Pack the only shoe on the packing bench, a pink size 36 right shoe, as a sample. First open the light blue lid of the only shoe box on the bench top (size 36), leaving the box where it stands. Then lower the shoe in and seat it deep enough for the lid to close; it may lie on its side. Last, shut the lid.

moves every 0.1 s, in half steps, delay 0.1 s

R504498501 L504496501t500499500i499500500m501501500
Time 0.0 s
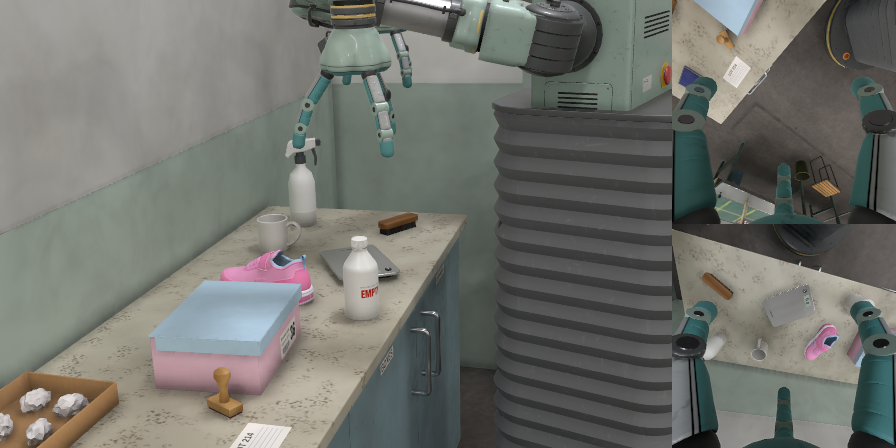C517 R523560699500600500443500418142t500418647i571541647m429541647e574510747 L504560548500600500558500582142t500582647i571459647m429459647e495513616

L501500504499504502500t500491500i492505500m508505500
L495506513501510504500t500488500i490506500m510506500
L488516523501518509500t500489500i490506500m510505500
L481524531502526513500t500492500i491505500m510505500
L476532538502534518500t500494500i490506500m510505500
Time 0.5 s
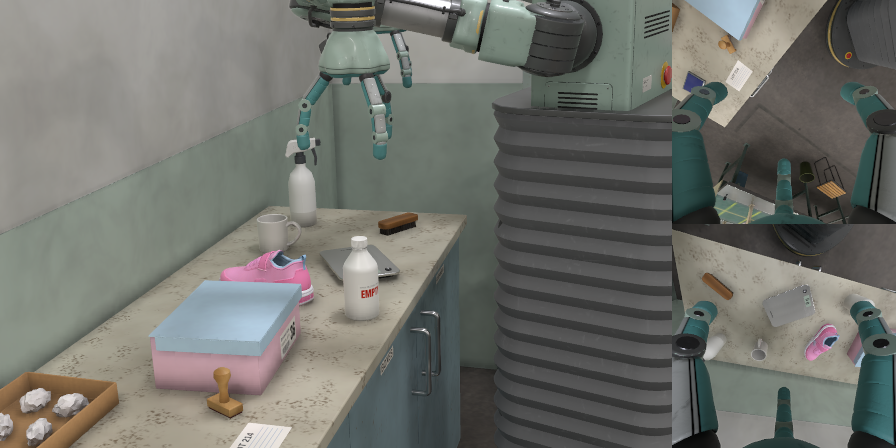C517 R523560699500600500443500418142t500418647i571541647m429541647e574510747 L502562551497600500563502578123t500569647i560465647m440465647e495513619

L472538543502538520500t500495500i490506500m510506500
L471542547504542520500t500495500i491505500m509505500
L471544547504542520500t500493500i496502500m503502500
L469546547503542522500t500492500i497502500m503502500
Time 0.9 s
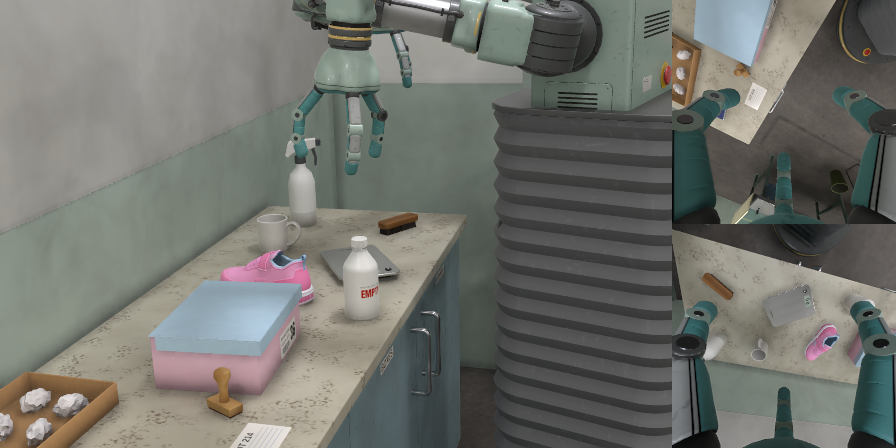C517 R523560700500600500442500418142t500418647i571541647m429541647e574510747 L496569558486599504579508561101t500563647i549472647m451471647e496514625

L469548547503542522500t500499500i499501500m501501500
L472550545503542522500t500495500i487507499m513508499
L472550543503542522500t500499500i499500500m501501500
L473550542503542522500t500496500i497502500m503502500
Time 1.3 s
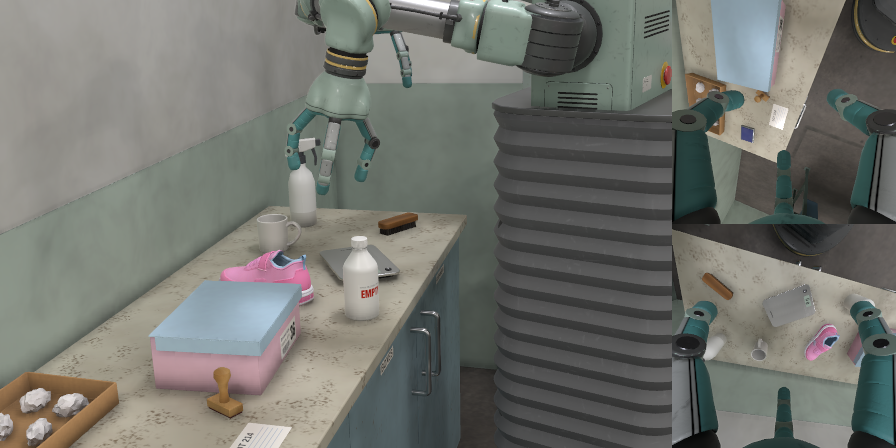C517 R523560700500600500442500418142t500418647i571541647m429541647e574510747 L490578566475596511590519540087t500557647i543475647m457475647e496516629

L474552540501542522500i505497500m495497500
L476554540502542520500
L476556538504542520500
L477558536504544520500e495514490
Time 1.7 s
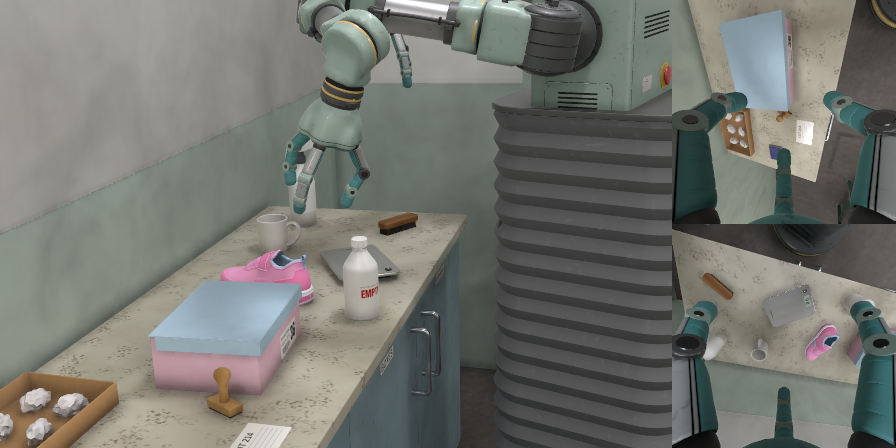C517 R523560700500600500442500418142t500418647i571541647m429541647e574510747 L485587574467593519594530517090t500554647i546474647m454474647e496519630

L478560533503544522500
L479560531503542522500
L481562530503542522500
L483564526503542522500
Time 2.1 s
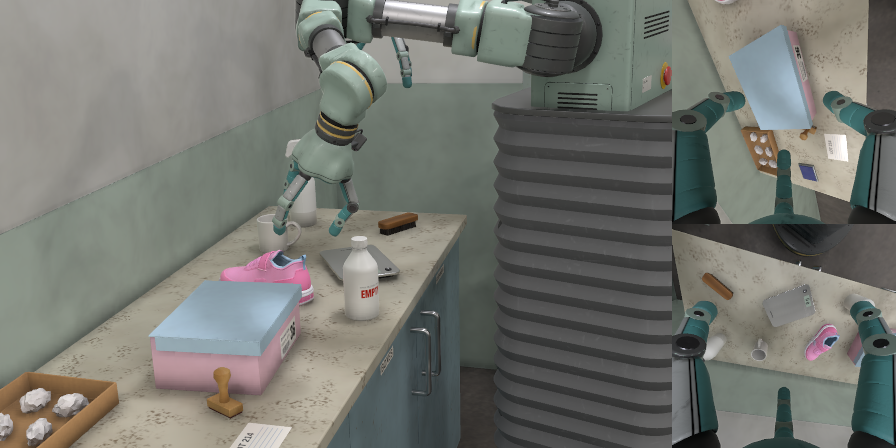C517 R523560699500600500443500418142t500418647i571541647m429541647e574510747 L480598580462588530591542493091t500554647i546473647m454473647e494522625

L483566524503542522500
L485566520501542522500
L485568518501542522500
L487570514501542522500
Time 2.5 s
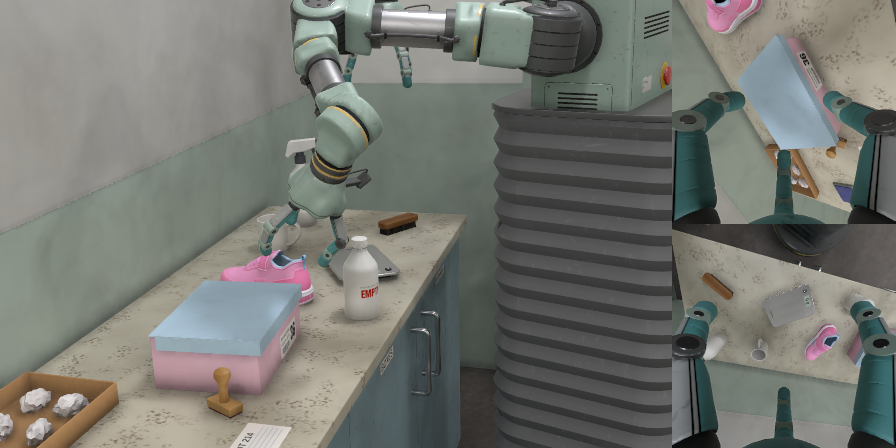C517 R523560700500600500442500418142t500418647i571541647m429541647e574510747 L477610584461582541580553472091t500554647i546473647m454473647e492528619

L490570511504542520500
L491566508502540520500
L492558506502536518500
L492550504502526513500
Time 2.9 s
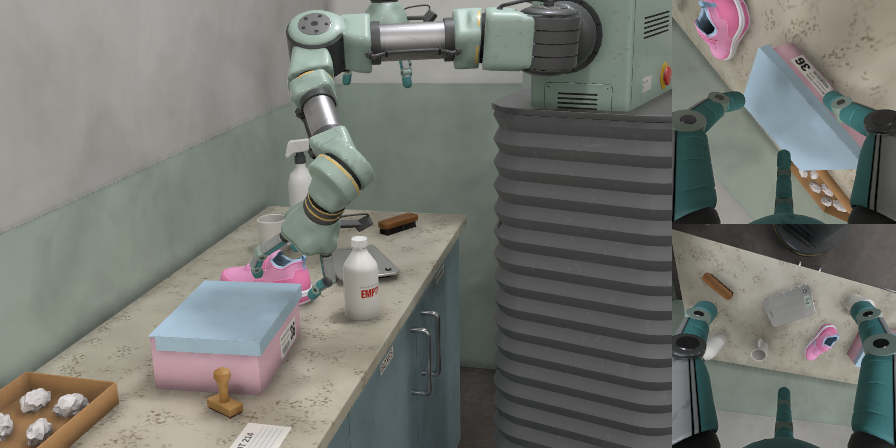C517 R523560699500600500442500418142t500418647i571541647m429541647e574510747 L475623586463577552564562454091t500554647i546473647m454473647e491537610

L492542504501516509500
L495530502501508504500
L499516502
hold
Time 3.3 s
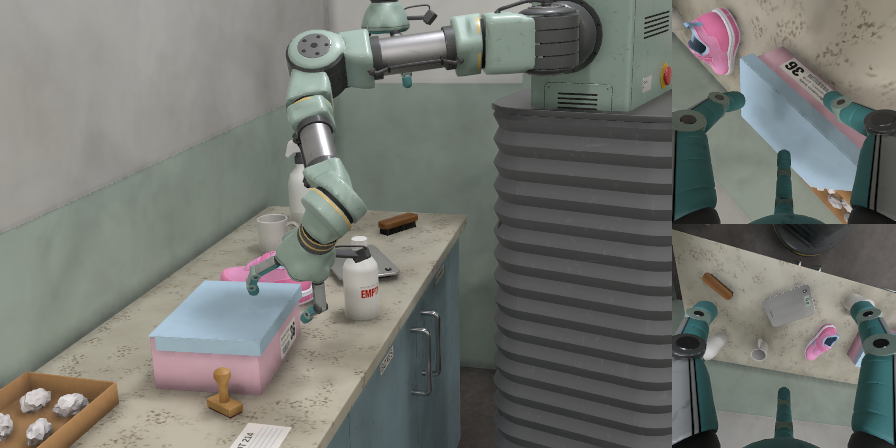C517 R523560700500600500443500418142t500418647i571541647m429541647e574510747 L473630587464574557555566449091t500554647i546473647m454473647e491542608

hold
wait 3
L504494501
L504492499
hold
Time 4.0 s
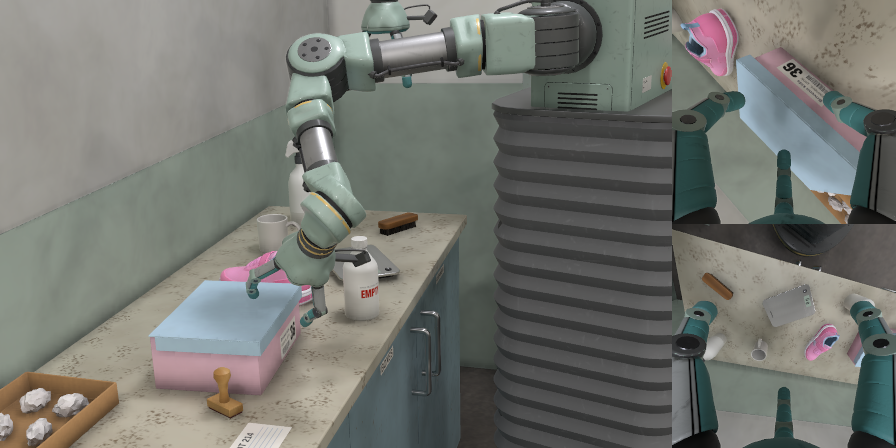C517 R523560700500600500442500418142t500418647i571541647m429541647e574510747 L473630587464574557556566449091t500554647i546473647m454473647e491542608

hold
hold
L494508500
L483520500
L472526501
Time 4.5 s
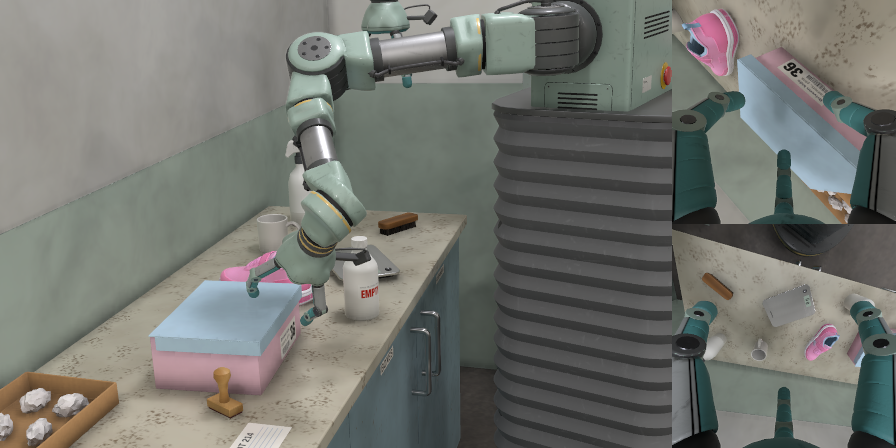C517 R523560700500600500443500418142t500418647i571541647m429541647e574510747 L472631587464574557555566449091t500554647i546473647m454473647e492544608

L466524501499502502500
L465516503
L471506505
L484488505498500499500
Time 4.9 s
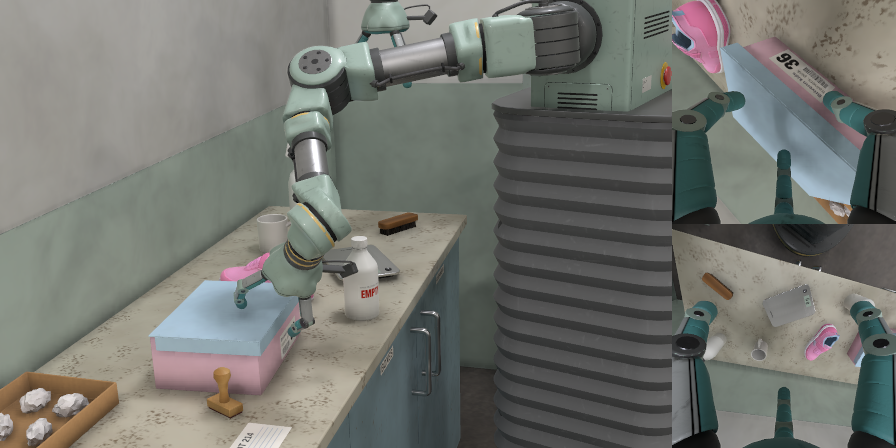C517 R523560699500600500443500418142t500418647i571541647m429541647e574510747 L466635587465574557555566448091t500554647i546473647m454473647e492549609

L495472502496500499500
L502450501494500498500
L503432503492500497500
L496410505491500495500
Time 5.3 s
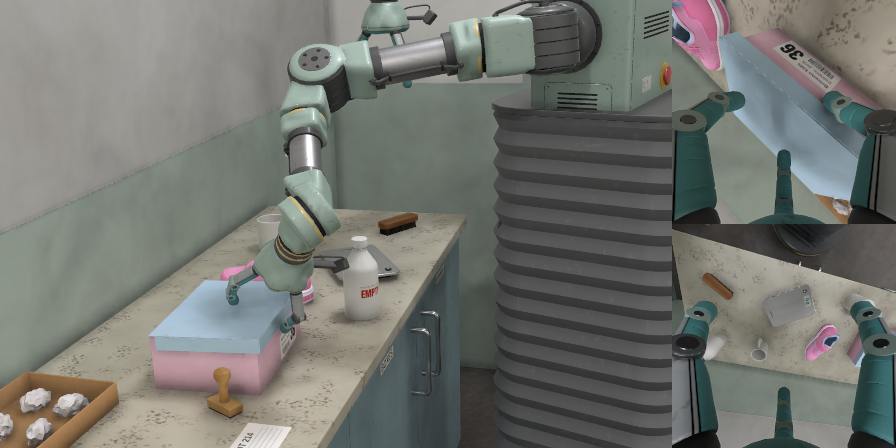C517 R523560700500600500443500418142t500418647i571541647m429541647e574510747 L465631587465576555555564447091t500554647i546473647m454473647e492543612

L489396509491500495500t500500499
L473386512490500492500e505418546
L461384514488500492500
L445388519488500492500
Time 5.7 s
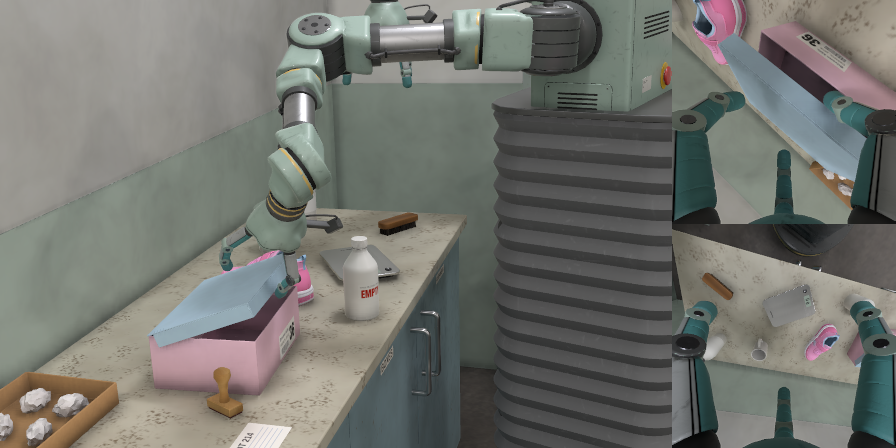C517 R523560700500600500442500418142t500418647i571541647m429541647e574510747 L462613589468580551558559443092t500555646i546473647m454473647e492529619

L433396522487500494500
L421406526487500494500
L411416526487500494500
L402430528487500494500
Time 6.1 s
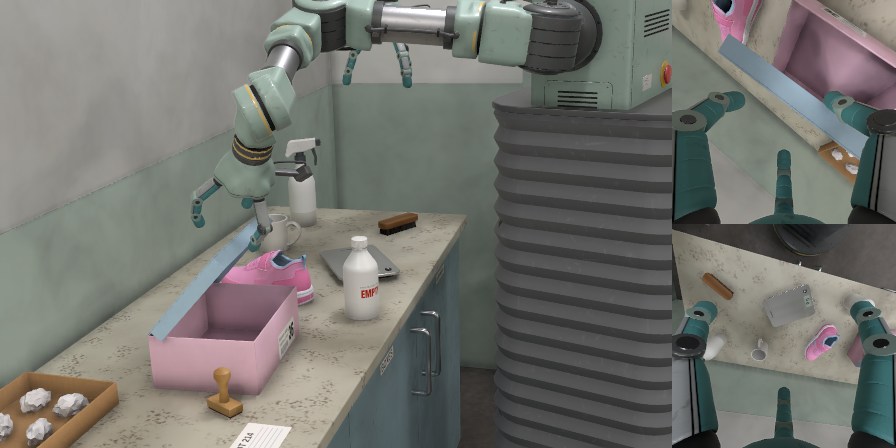C517 R523560700500600500442500418142t500418647i571541647m429541647e574510747 L449596592472585544560551439092t500555646i546473647m454473647e494523626

L395442529487500494500
L392456531487500494500
L392468531489498494500
L402482528491498495500
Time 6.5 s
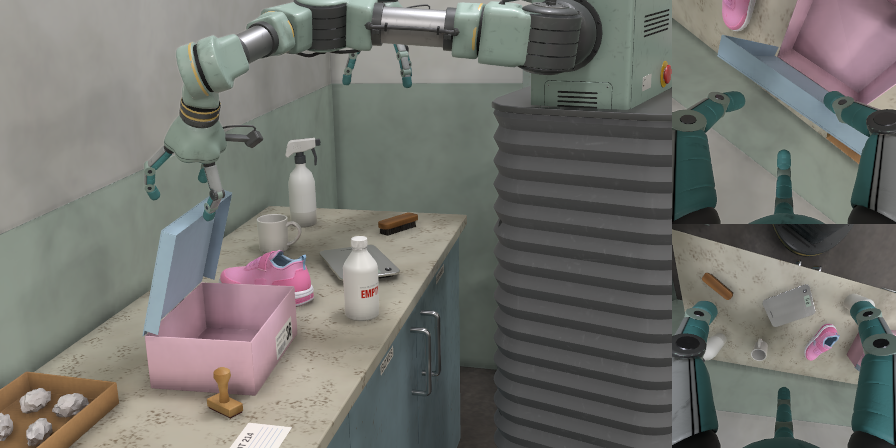C517 R523560700500600500443500418142t500418647i571541647m429541647e574510747 L431587597477590538562543435092t500554646i546473647m454473647e493527624

L416492524492498497500
L437500518494500498500
L453502513496500499500
L474500508
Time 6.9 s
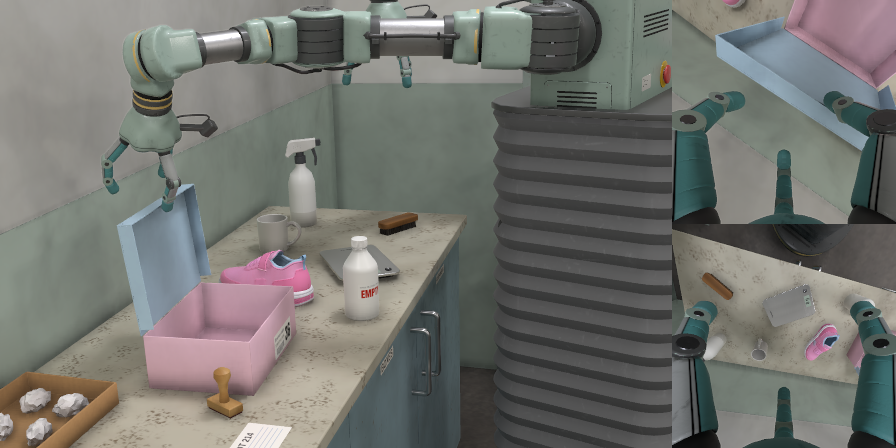C517 R523560699500600500442500418142t500418647i571541647m429541647e574510747 L416586601480592533564538433091t500554646i546473647m454473647e491531611

hold
L503498503499500502500
hold
L508496503
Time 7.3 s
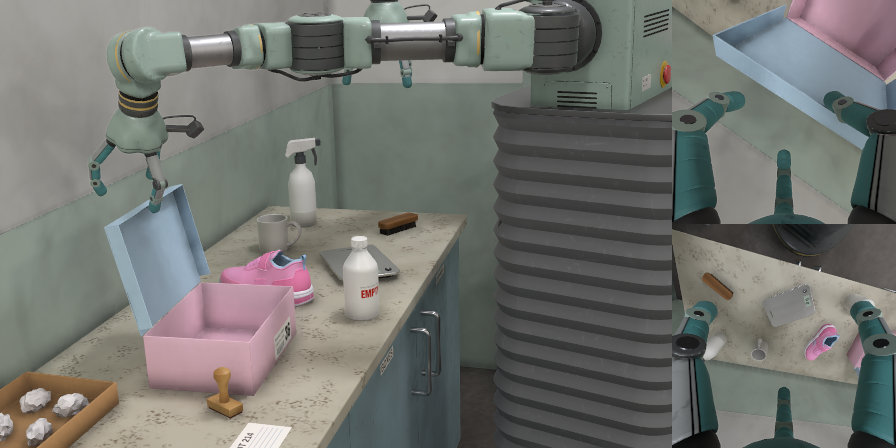C517 R523560699500600500443500418142t500418647i571541647m429541647e574510747 L413587601480592532564537433091t500554646i546473647m454473647e491532608

L506492500t500503501i504498500m496498500
L508476501t500512501i511494500m489494500
L511456504t500521500i518490500m482490500
L530434512501512503500t500522500i521488500m479488500
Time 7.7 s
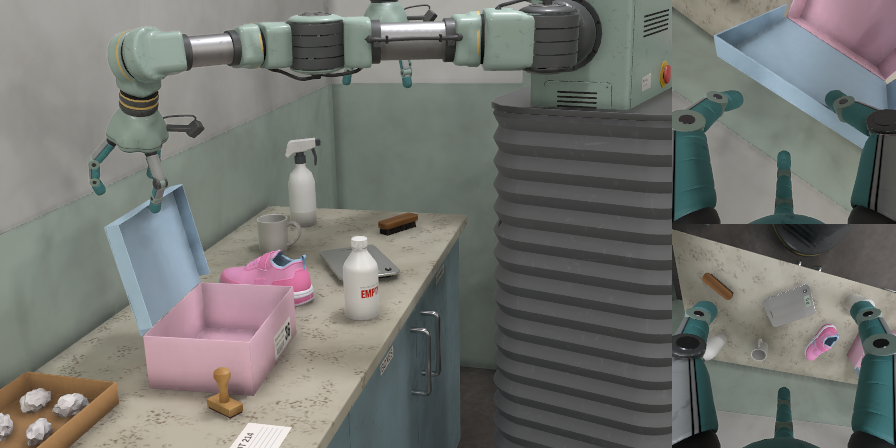C517 R523560700500600500442500418142t500418647i571541647m429541647e574510747 L413585601480592533564537433106t500562647i553470647m447470647e491530609

L552426526501526503500t500513500
L578438544503538503500t500506500
L597460561504544501500t500505500e521450598
L607490575506548502500t500503500e526454602
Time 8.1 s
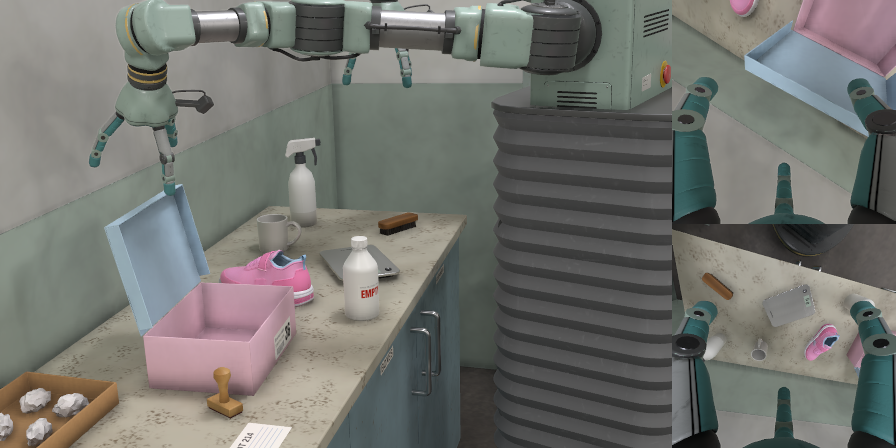C517 R523560700500600500442500418142t500418647i571541647m429541647e574510747 L422575606483592536553539425142t500580647i571459647m429459647e494522623

L607512583506550500500
L600530589506550500500
L592540591504550501500
L585552592504550501500
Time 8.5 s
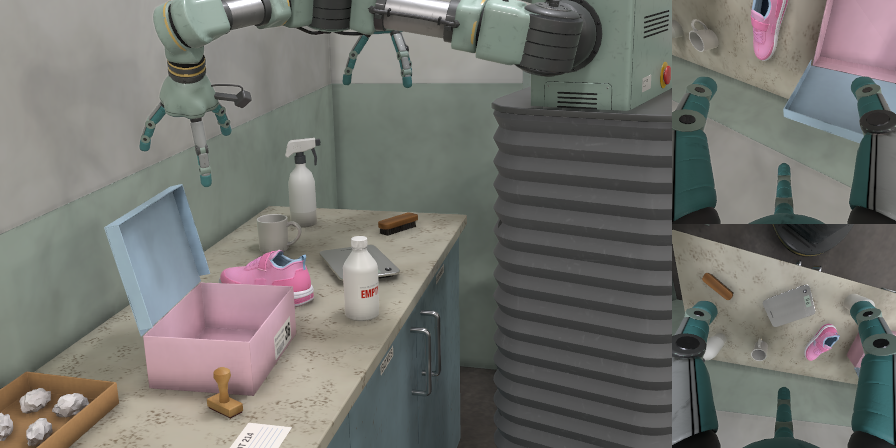C517 R523560700500600500443500418142t500418647i571541647m429541647e574510747 L439577621494590543529543415142t500582647i571459647m429459647e500516640

L578558594504550501500
L571566594504550501500
L564570592506548502500
L558578590506548502500
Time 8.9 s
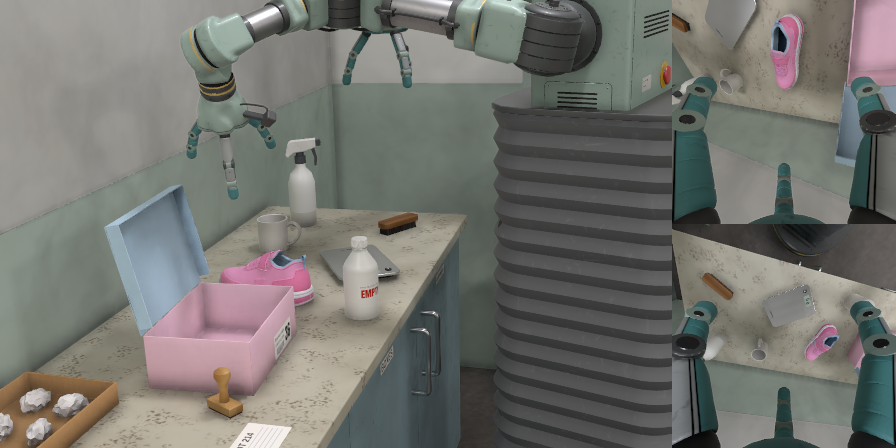C517 R523560700500600500442500418142t500418647i571541647m429541647e574510747 L452588637506589545502545411142t500582647i571459647m429459647e505519652

L552584588506548502500
L545592583506548502500
L537596576506548502500e511568525
L530596561506542502500e504568512
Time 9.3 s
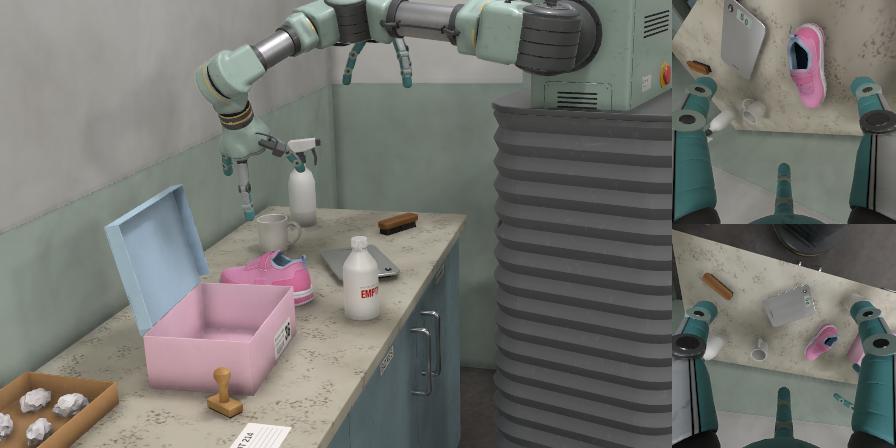C517 R523560700500600500442500418142t500418647i571541647m429541647e574510747 L461603652518588545476548416142t500582647i571459647m429459647e508528659

L520590545504538501500
L514574526502524501500
L508556513501514503500
L505532504
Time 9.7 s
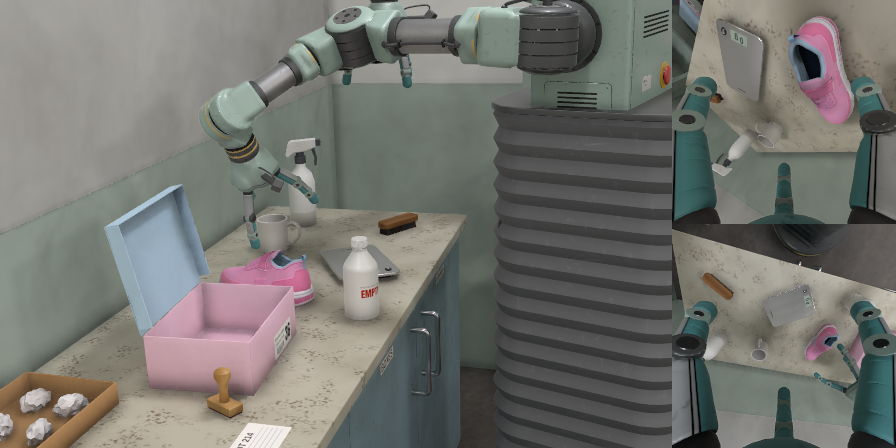C517 R523560700500600500442500418142t500418647i571541647m429541647e574510747 L464618660527587542459550423142t500582647i571459647m429459647e508538659

L504514501
L504500501500500500500
hold
hold
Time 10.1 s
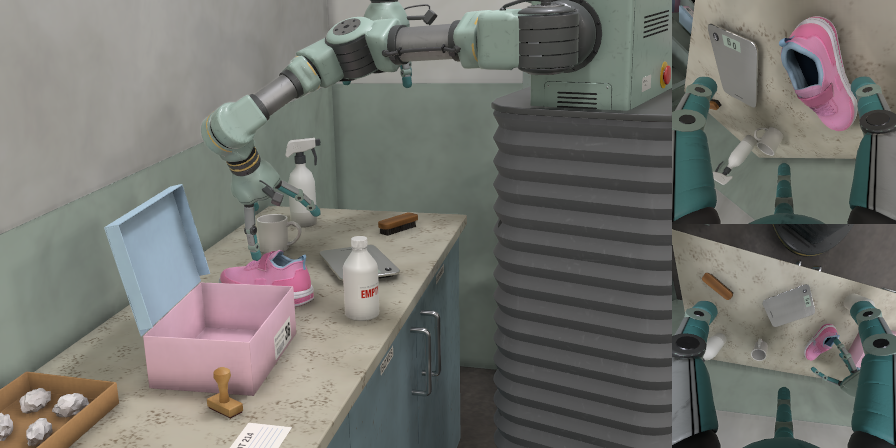C517 R523560700500600500443500418142t500418647i571541647m429541647e574510747 L464622660527587542458550424142t500582647i571459647m429459647e508540659

L501512498t500496500i496502500m504502500
L501528496t500488500i490506500m510506500
L501548496i490506500m510506500
L503558497t500491499i491505499m509505499
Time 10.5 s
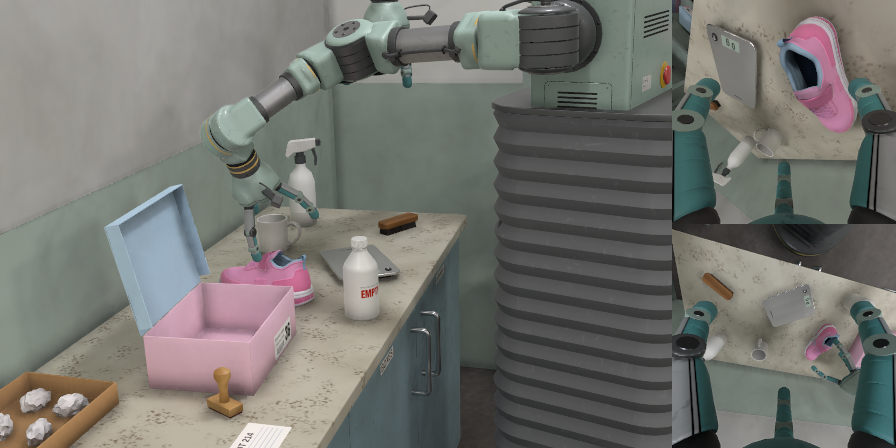C517 R523560700500600500442500418142t500418647i571541647m429541647e574510747 L464625660527587542458550424132t500574647i564463647m436463647e508543658

L503566499t500494499i497502499m503502499
L503568499500500500500t500494500i497502500m504502500
L503566499t500500501i496502501m505502501
L503562499t500493502i481511501m519511501
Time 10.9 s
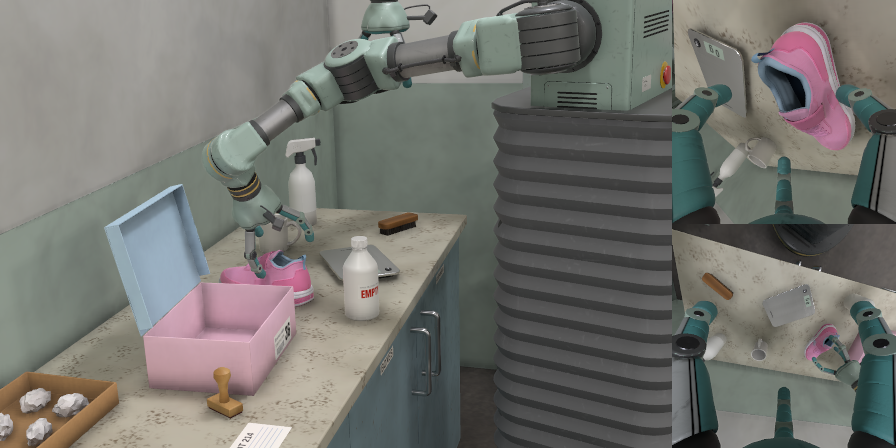C517 R523560700500600500442500418142t500418647i571541647m429541647e574510747 L464637660527587542458550424117t500566647i558467647m442467647e507553655

L504550499t500499500i498501500m501501500
L504536499i498501500m502501500
L503518499t500501499i508496499m492495499
Lt500500499
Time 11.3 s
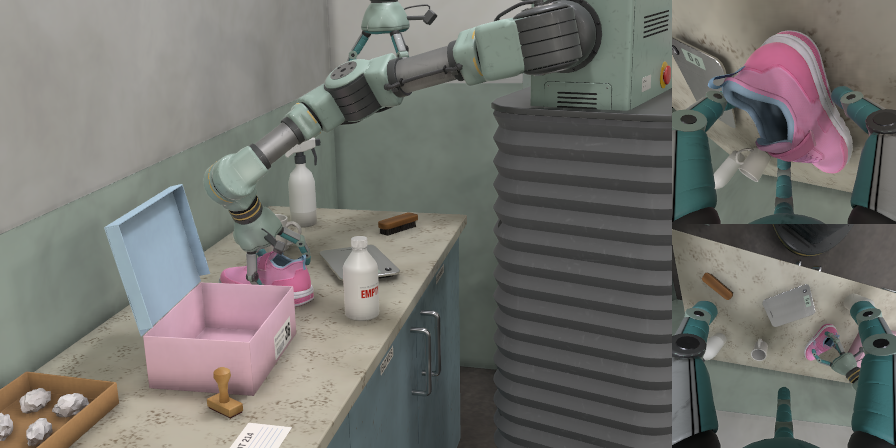C517 R523560699500600500443500418142t500418647i571541647m429541647e574510747 L464646659527587542458550424105t500564647i551470647m449471647e507559652

L502498501i503498499
L504496501
hold
hold
hold
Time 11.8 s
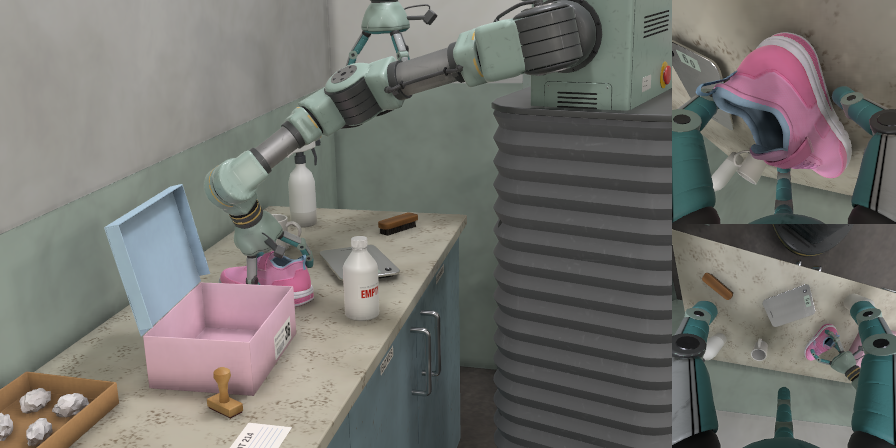C517 R523560700500600500442500418142t500418647i571541647m429541647e574510747 L464646659527587542458550424111t500564647i555468646m445468647e507560652

Lt500493500i495503500m504502500
hold
Li495503500m504503500
Li495503500m504503500
Li495503500m504503500
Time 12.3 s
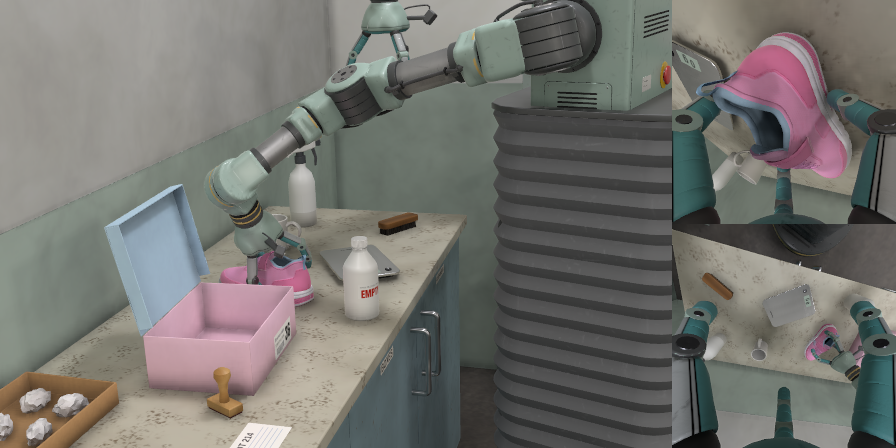C517 R523560700500600500442500418142t500418647i571541647m429541647e574510747 L464646659527587542458550424098t500557647i549472646m450471647e507560652

Li495503500m504502500
Lt500498500i500500501m504502500
Lt500497500i500499500m504502500
Lt500496500m504502500
Lm501500500
Lt500501500i499501500m501501500
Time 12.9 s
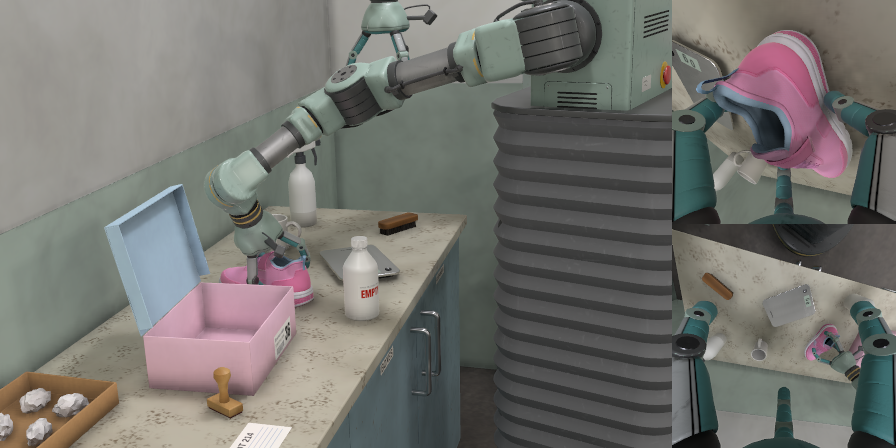C517 R523560700500600500442500418142t500418647i571541647m429541647e574510747 L464646659527587542458550424093t500554647i548472646m453472647e507560652

Lt500495500i491506500m509506500
Lt500489499i483510498m517511498
Lt500484499i479512497m522513497
L503492499t500484498i482511497
L503482499t500481498i480512497m521514496
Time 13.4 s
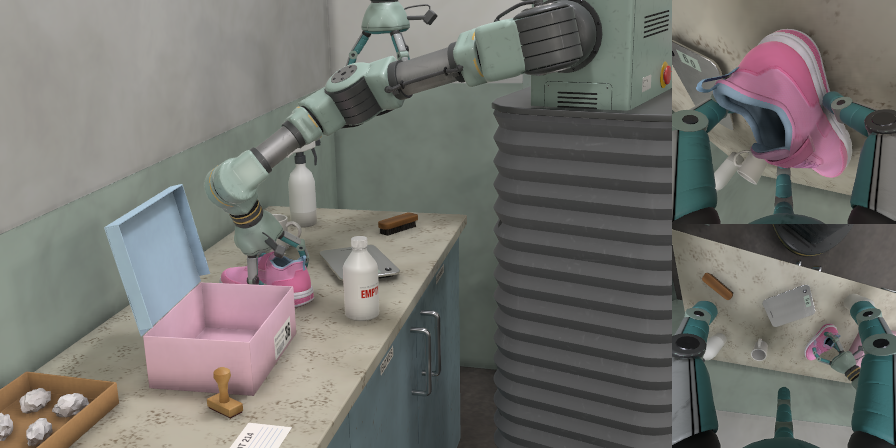C517 R523560700500600500443500418142t500418647i571541647m429541647e574510747 L464646660527587542458550424086t500553647i543475646m457474647e507559652

L503466499
L504446501
L504434501i482511497
L504426501
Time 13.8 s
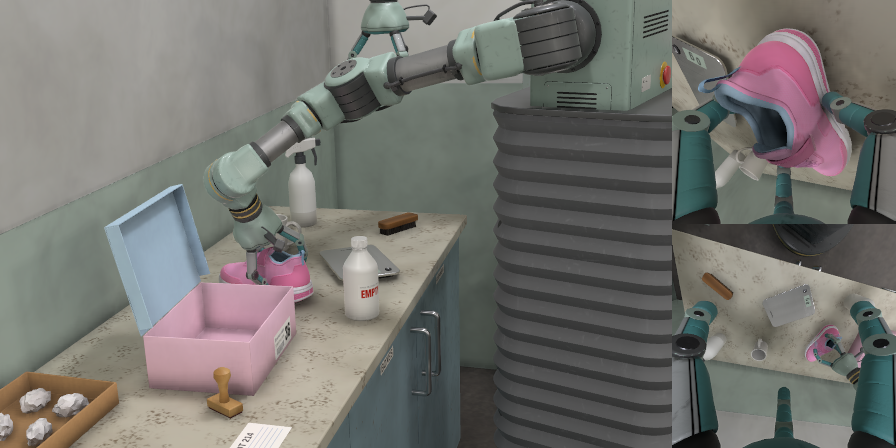C517 R523560699500600500443500418142t500418647i571541647m429541647e574510747 L464641659527587542458550424085t500553647i542475646m457475647e507554655

L504430499
L503440499e494456504
L503460499e496472501
L502476501m520514496
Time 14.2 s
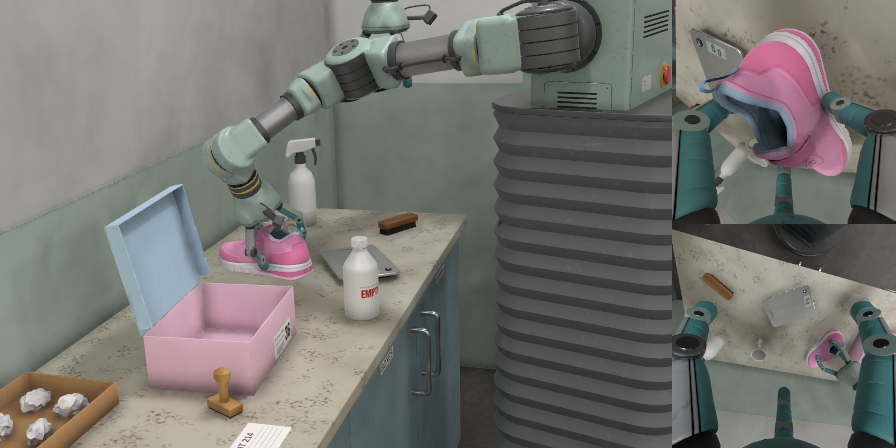C517 R523560700500600500442500418142t500418647i571541647m429541647e574510747 L464630659527587542458550424085t500553647i542475646m457475647e507546657

hold
hold
R504496499
Li483512497m519515496
L504490499499502504500
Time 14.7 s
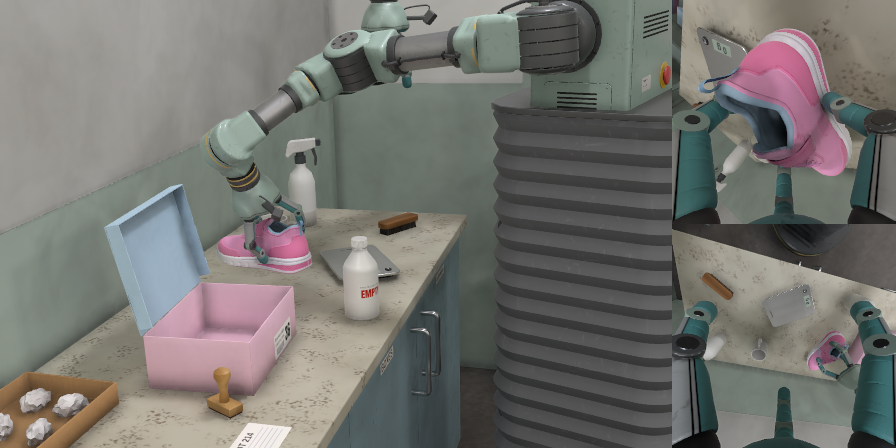C517 R523560700500600500442500418142t500418647i571541647m429541647e574510747 L464629659527587542458550424085t500553647i542475646m457475647e507545657

L508478496497506508500
L510464489495512513500
L512450479493518521500
L510446463491524526500
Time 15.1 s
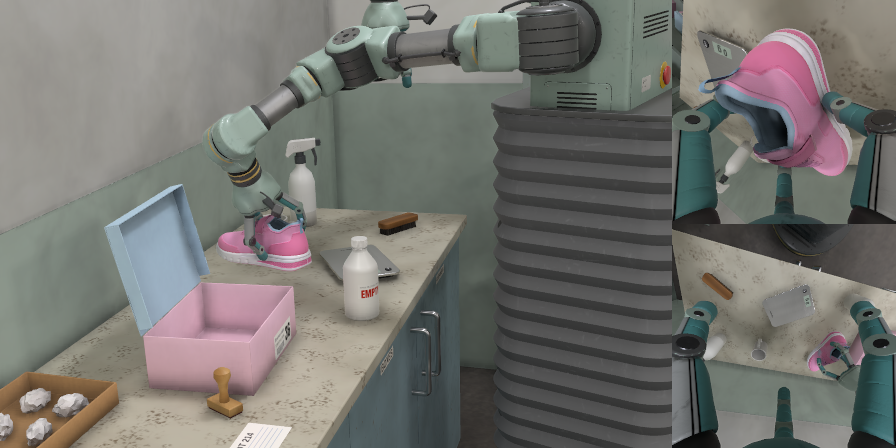C517 R523560699500600500442500418142t500418647i571541647m429541647e574510747 L465626658525589539453546425085t500553647i542476646m456476647e509541661

L509444450490528530500
L504450438489530532500
L501456430489530532500i484513497
L498464425488530534500
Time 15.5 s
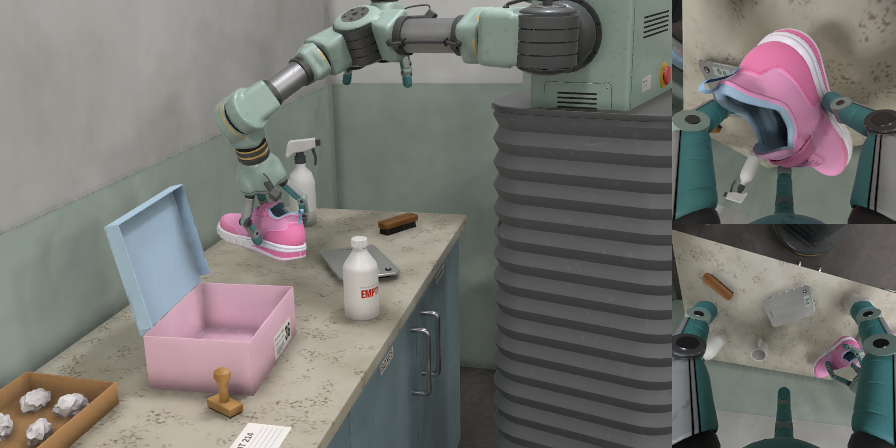C517 R523559699500600500442500418142t500418647i571541647m429541647e574510747 L465617649514594531434532432085t500553647i542476646m456476647e513532665

L495468422488530534500
L495474422488530534500
L491476421488530534500m519516496
L491482421488530534500
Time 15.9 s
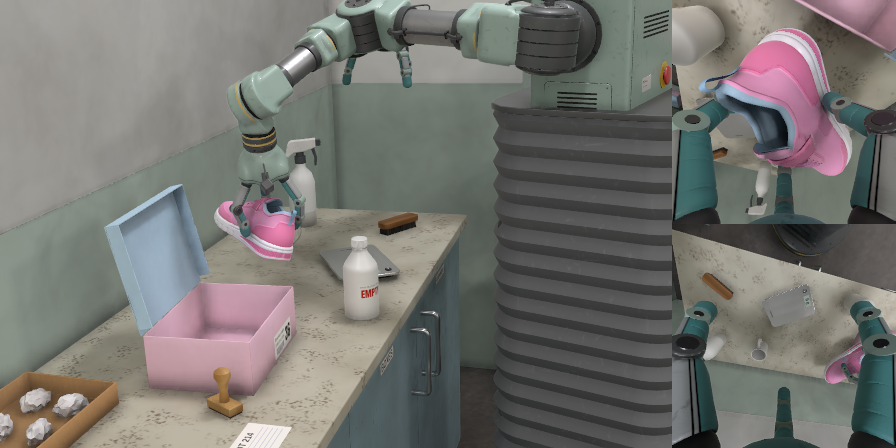C517 R523560699500600500443500418142t500418647i571541647m429541647e574510747 L463613636499597523418513444085t500553647i542476646m457476647e513528665

L487484420488530534500e487490483
L487488421488530534500e482492477
L485488421488530534500
L485492421488530534500
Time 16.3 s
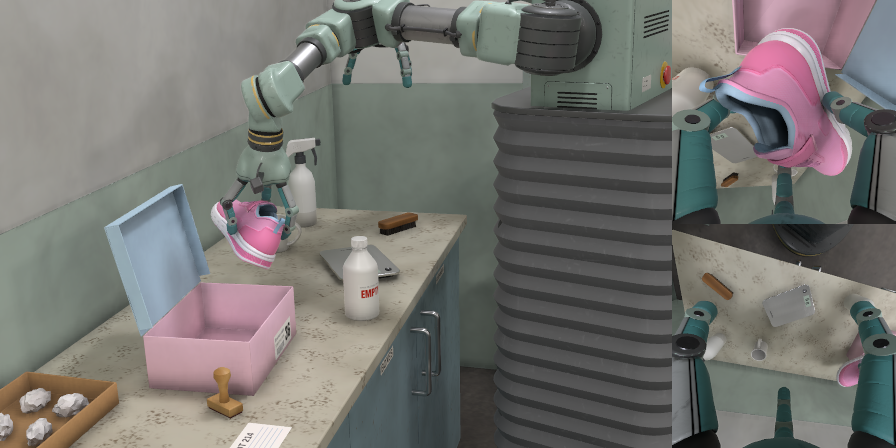C517 R523559699500600500442500418142t500418647i571541647m429541647e574510747 L460611622483597518409492460085t500553647i542476646m457476647e510526661

L483494420488530534500
L480496421488530534500
L478498423488530534500
L475500424488530534500i484513497m518516496
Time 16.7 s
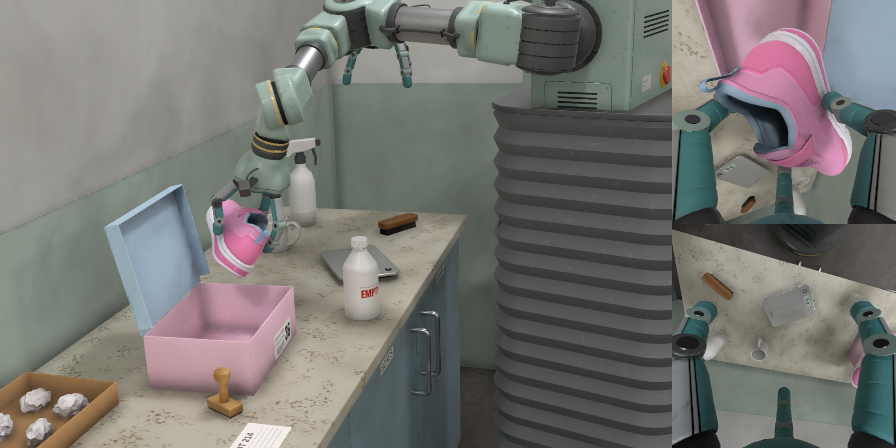C517 R523560699500600500442500418142t500418647i571541647m429541647e574510747 L456611608467593516407471478085t500553647i542476646m457476647e505528654

L473504423488530534500
L473508425488530534500e465530435
L470512426490530535500e465534429
L468514434491528533500t500480497m518517495e468536432
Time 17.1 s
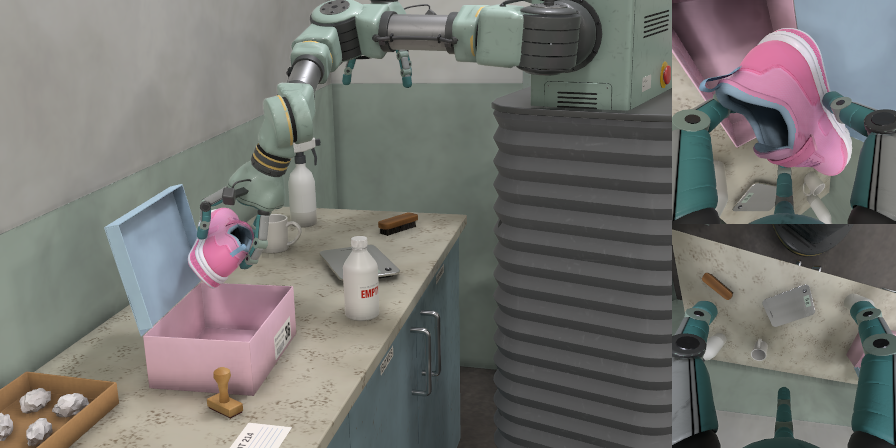C517 R523560699500600500442500418142t500418647i571541647m429541647e574510747 L450612595452586517412452497085t500553647i543476646m457476647e499532643

L468516445490526530500
L469516460492520523500
L473518474495512515500
L481516487499506508500
